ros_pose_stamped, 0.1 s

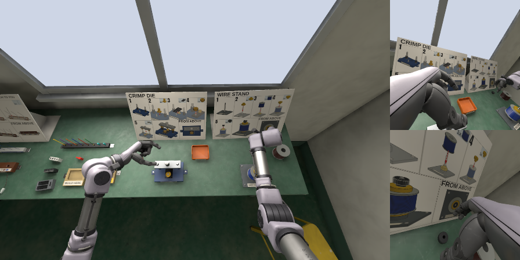R 591 -395 74, 0 0 -100, 72 -69 0, 81, tips 15 1 124, 25 97 126, 5 97 125, -11 40 66, -27 38 59. L 441 172 232, -7 -82 -57, -100 9 0, 37, tips 15 -11 125, 24 -81 126, 5 -44 74, -11 -40 66, -27 -38 59. Base. Head 0 62. Camera 224 0 872, 47 0 -88, 0 -100 0
right_pose: {position: {x: 0.5913, y: -0.3952, z: 0.0741}, orientation: {x: -0.920, y: -0.392, z: 0.001, w: 0.001}}
right_gripper: {position: 0.0813}
right_thumb: {thumb_x: 0.0149, thumb_y: 0.0005, thumb_z: 0.1243}
right_index: {index_x: 0.0251, index_y: 0.0967, index_z: 0.1256}
right_middle: {middle_x: 0.0050, middle_y: 0.0969, middle_z: 0.1250}
right_ring: {ring_x: -0.0113, ring_y: 0.0398, ring_z: 0.0659}
right_little: {little_x: -0.0270, little_y: 0.0376, little_z: 0.0595}
left_pose: {position: {x: 0.4406, y: 0.1723, z: 0.2322}, orientation: {x: 0.599, y: -0.653, z: 0.312, w: 0.341}}
left_gripper: {position: 0.0367}
left_thumb: {thumb_x: 0.0151, thumb_y: -0.0107, thumb_z: 0.1247}
left_index: {index_x: 0.0236, index_y: -0.0811, index_z: 0.1257}
left_middle: {middle_x: 0.0050, middle_y: -0.0437, middle_z: 0.0741}
left_ring: {ring_x: -0.0113, ring_y: -0.0399, ring_z: 0.0662}
left_little: {little_x: -0.0271, little_y: -0.0377, little_z: 0.0594}
base: {forward: 0.0000, left: 0.0000, turn_left: 0.000}
head: {pan: 0.001, tilt: 1.082}

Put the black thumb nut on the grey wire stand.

right_pose: {position: {x: 0.5912, y: -0.3941, z: 0.0610}, orientation: {x: -0.920, y: -0.392, z: 0.000, w: 0.001}}
right_gripper: {position: 0.0627}
right_thumb: {thumb_x: 0.0149, thumb_y: 0.0115, thumb_z: 0.1243}
right_index: {index_x: 0.0241, index_y: 0.0867, index_z: 0.1256}
right_middle: {middle_x: 0.0050, middle_y: 0.0859, middle_z: 0.1250}
right_ring: {ring_x: -0.0113, ring_y: 0.0397, ring_z: 0.0660}
right_little: {little_x: -0.0271, little_y: 0.0376, little_z: 0.0592}
left_gripper: {position: 0.0364}
left_thumb: {thumb_x: 0.0152, thumb_y: -0.0108, thumb_z: 0.1247}
left_index: {index_x: 0.0240, index_y: -0.0807, index_z: 0.1255}
left_middle: {middle_x: 0.0050, middle_y: -0.0437, middle_z: 0.0742}
left_ring: {ring_x: -0.0114, ring_y: -0.0400, ring_z: 0.0656}
left_little: {little_x: -0.0271, little_y: -0.0377, little_z: 0.0595}
